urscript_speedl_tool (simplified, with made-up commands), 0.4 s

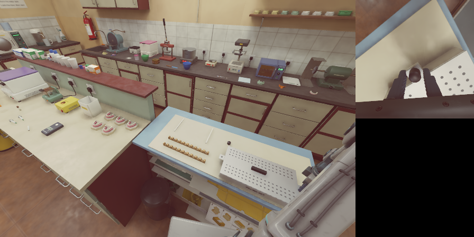R 588 659 284, 0 100 0, -85 0 -53, 31. Base. Camera 724, 0 64 77, 100 0 0

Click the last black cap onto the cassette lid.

speedl(in_tool([-0.028, 0.003, -0.055, 0.00, 0.00, -0.04]), a=5)
rq_move(184)
set_base([0.000, 0.000, 0.000])
